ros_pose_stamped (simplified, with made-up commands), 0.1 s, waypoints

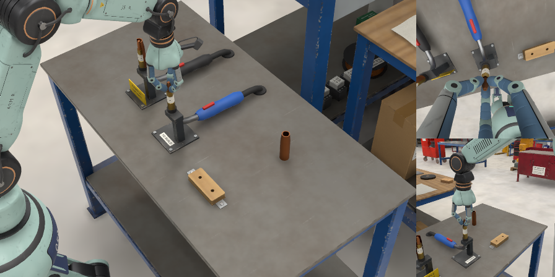R 404 246 997, 1 1 -100, -42 -91 -1, 7, tips 0 -12 147, 10 5 146, -9 5 146. Base. Camera 323 -964 2081, 10 67 -73, 98 -20 -5
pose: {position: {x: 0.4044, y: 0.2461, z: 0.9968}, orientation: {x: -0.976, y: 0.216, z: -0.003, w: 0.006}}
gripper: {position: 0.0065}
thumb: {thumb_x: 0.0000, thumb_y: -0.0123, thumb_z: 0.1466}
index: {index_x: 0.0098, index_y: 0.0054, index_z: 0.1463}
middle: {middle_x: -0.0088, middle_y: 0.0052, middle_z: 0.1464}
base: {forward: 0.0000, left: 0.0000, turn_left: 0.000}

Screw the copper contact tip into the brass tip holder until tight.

pose: {position: {x: 0.4047, y: 0.2471, z: 0.9979}, orientation: {x: -0.935, y: 0.354, z: -0.004, w: 0.006}}
gripper: {position: 0.0000}
thumb: {thumb_x: 0.0000, thumb_y: -0.0093, thumb_z: 0.1445}
index: {index_x: 0.0068, index_y: 0.0034, index_z: 0.1443}
middle: {middle_x: -0.0058, middle_y: 0.0022, middle_z: 0.1444}
base: {forward: 0.0002, left: 0.0000, turn_left: 0.000}
